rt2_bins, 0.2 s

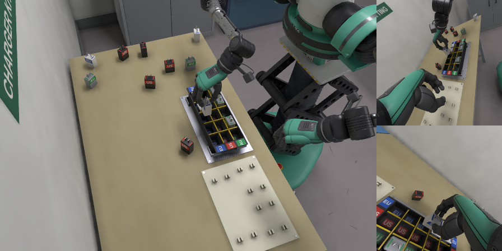R 515 80 934, 3 0 -100, 99 -10 3, 22, tips 15 28 124, 24 65 125, 7 65 125, -10 42 56, -22 41 51. L 402 372 1004, 3 -3 -100, -62 78 -5, 13, tips 15 -33 124, 24 -61 126, 6 -61 125, -10 -41 66, -22 -39 60. Base. Camera 857 701 1751, -24 -54 -80, -92 40 0

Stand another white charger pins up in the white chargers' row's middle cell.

0 128 129 122 128 129 124 236 128 128 128 128 128 128 128 128 128 128 128 128 128 128 128 128 128 128 128 128 128 219 128 128 128 128 128 128 128 128 128 128 128 128 128 128 128 128 128 128
